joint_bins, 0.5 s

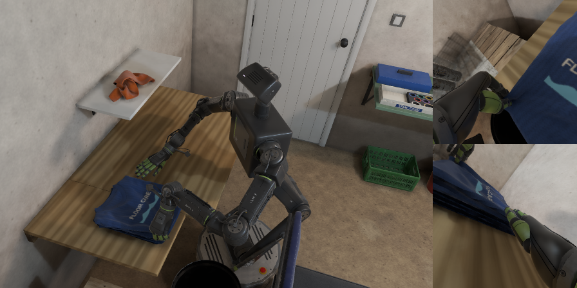R joints 19 53 -48 114 16 -26 36, 474 -150 20, 39 24 -89, 75 48 46, 30, tips 55 104 74, 27 143 97, 4 154 102, -18 145 97, -40 123 85. L joints 65 43 -74 102 46 -97 96, 507 228 70, -13 -11 -99, -72 -67 17, 0, tips 16 -38 125, 22 -52 126, 6 -51 126, -13 -47 121, -28 -48 109. Torso joints 412. Base. Camera 628 1110 1327, -27 -71 -65, -95 29 7

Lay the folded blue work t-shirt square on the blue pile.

128 128 128 128 128 128 128 78 128 128 128 128 128 128 128 128 128 128 128 128 128 128 128 128 129 129 124 128 131 124 1 128 128 128 128 128 128 128 128 128 128 128 128 128 128 128 128 128 128 128
